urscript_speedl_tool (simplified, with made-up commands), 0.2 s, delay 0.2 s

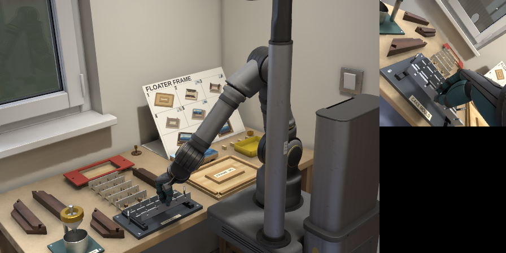R -94 684 1150, 1 100 7, -65 -5 76, 0, tips 13 32 105, 18 45 105, 4 45 106. Base. Camera 749, -1 36 93, 100 4 0

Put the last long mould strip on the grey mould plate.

speedl(in_tool([0.007, 0.001, 0.025, 0.00, 0.00, 0.00]), a=5)
rq_move(255)
set_thumb([0.000, 0.000, 0.000])
set_index([0.000, 0.000, 0.000])
set_middle([0.000, 0.000, 0.000])
set_base([0.000, 0.000, 0.00])
